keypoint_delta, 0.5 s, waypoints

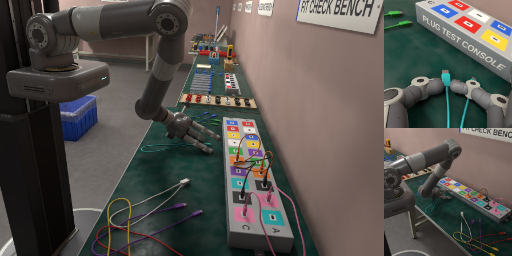R 68 518 1105, 76 57 31, 48 -16 -86, 9, tips 0 -19 159, 30 113 167, 0 13 161, -30 117 163. Base. Camera 1280, 2 39 92, 100 -6 0

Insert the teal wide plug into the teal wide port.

R513448497500500497493502513t500516490i500486507m500477484r500488508 B500500500
